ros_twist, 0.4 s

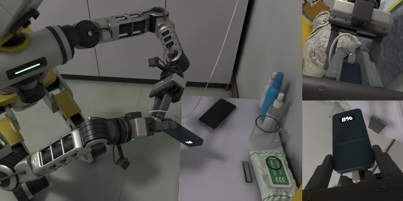R 474 220 178, 20 91 -36, -69 -13 -71, 68. L 448 215 203, 50 -83 -25, -66 -18 -73, 28. Camera 882 -153 788, -57 46 -68, 63 78 -1

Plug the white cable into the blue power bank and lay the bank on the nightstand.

right_twist: {linear: {x: 0.000, y: 0.000, z: 0.000}, angular: {x: 0.00, y: 0.00, z: 0.00}}
right_gripper: {position: 0.058}
left_twist: {linear: {x: -0.025, y: 0.038, z: 0.013}, angular: {x: 0.00, y: 0.00, z: 0.00}}
left_gripper: {position: 0.028}
